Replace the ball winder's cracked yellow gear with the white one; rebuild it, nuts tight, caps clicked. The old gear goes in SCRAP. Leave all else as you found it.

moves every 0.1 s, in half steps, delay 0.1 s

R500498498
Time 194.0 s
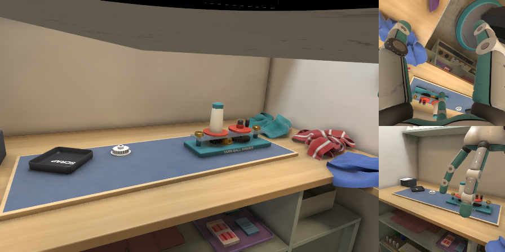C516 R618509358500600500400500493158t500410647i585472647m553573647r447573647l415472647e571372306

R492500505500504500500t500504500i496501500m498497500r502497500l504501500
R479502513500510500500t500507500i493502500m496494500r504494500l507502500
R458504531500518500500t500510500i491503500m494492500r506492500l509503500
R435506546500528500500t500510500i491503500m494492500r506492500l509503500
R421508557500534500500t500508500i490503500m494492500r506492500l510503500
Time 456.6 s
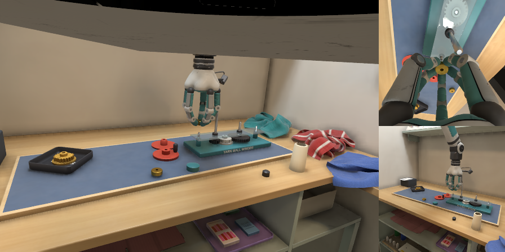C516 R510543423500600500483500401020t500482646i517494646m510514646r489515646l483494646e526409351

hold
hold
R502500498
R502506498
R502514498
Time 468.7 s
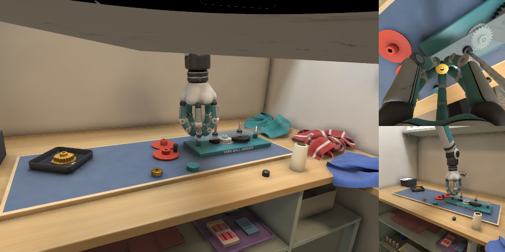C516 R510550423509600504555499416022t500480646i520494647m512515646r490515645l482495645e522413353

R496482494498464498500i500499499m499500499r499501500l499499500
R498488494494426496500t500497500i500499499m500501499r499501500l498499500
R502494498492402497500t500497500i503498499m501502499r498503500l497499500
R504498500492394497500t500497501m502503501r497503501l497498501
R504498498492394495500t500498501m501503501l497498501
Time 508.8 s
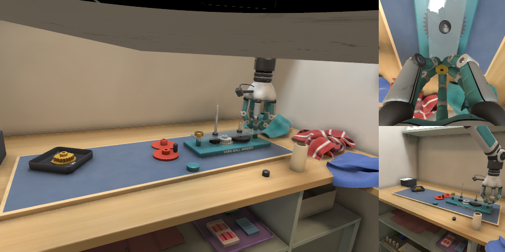C516 R561550449500600500548500588021t500481647i517494646m511515647r490516647l483494647e552435362

R502498498500606502500
R502498496500608500500
R502496496500608500500
R502498496500608500500
R502498496500608500500
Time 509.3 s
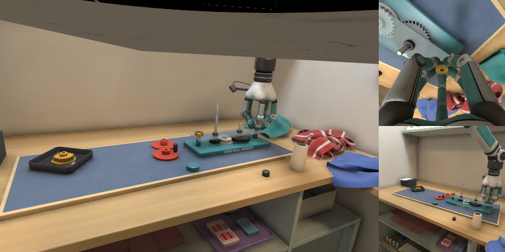C516 R561550449500600500600500508021t500481647i517494646m511515647r490515646l483494647e552435362

R502496496500608500500
R502498496500608500500
R502498496500608500500t500512494i489507493m491488493r505486492
R502496496500606500500
R500498496500606500500
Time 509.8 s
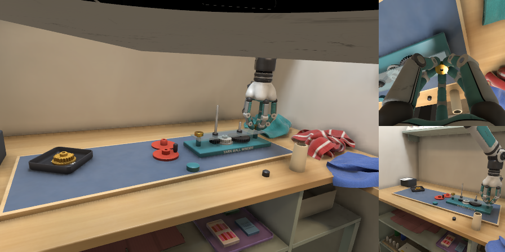C516 R561550449500600500561500420021t500481647i517494646m511515647r490515646l483494647e552435362

R500498496500576500500
R500498496500534500500
hold
hold
R502498498500496500500t500511495i489505494m493489494r505488494l513506493
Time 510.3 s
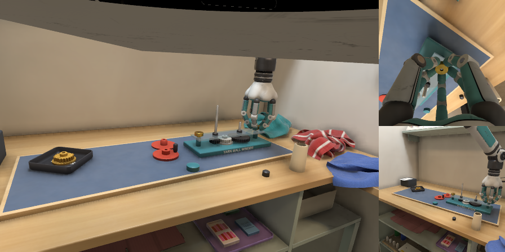C516 R561550449500600500511500401021t500481647i517495646m511515647r489514646l483493647e552435362

Rt500505498i495502497m497495497r502494497l506503497
R500498496500496500500t500499500i501500500m500499500r501500500l501500500
R500498496500488500500m500501500r500501500l499500500
R500498498500452500500m500501500
R502498498500416500500t500500499i500500499m500501499r499501499l499500499
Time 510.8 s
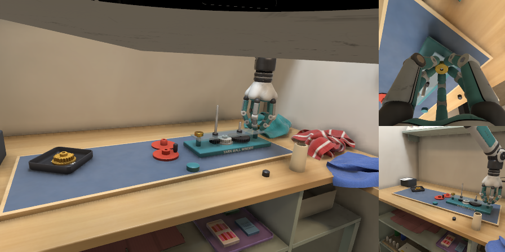C516 R561550449500600500516500401024t500479648i519494647m511516648r489515647l482492648e552435362

R502498498500396500500t500498499i501499499m501501499r499502499l498500499
R502498498502392500500t500494500i505497500m504504500r496505500l494499499
R500498498502392500500i506497500l495500499
R500496498500394500500t500498500i503498501r498503501
R500496498500394500500i501500500
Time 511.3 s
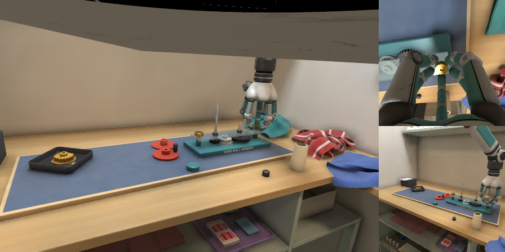C516 R561551449500600500587500451033t500475647i523493646m514520647r485520646l477492646e552435362

R502498498500394500500m500500499
R502498498500392500500
R500498498500392500500
R500498498500394500500
R500498498500394500500
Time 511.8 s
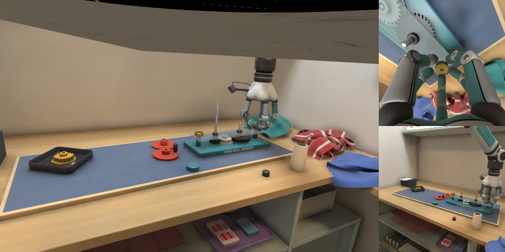C516 R561550449500600500589500546035t500475647i524492646m515520646r485521647l476492646e552435362

R502498496500392500500
R502498496500392500500
R502498498500394500500
R500498498500394500500
R500498498500392500500
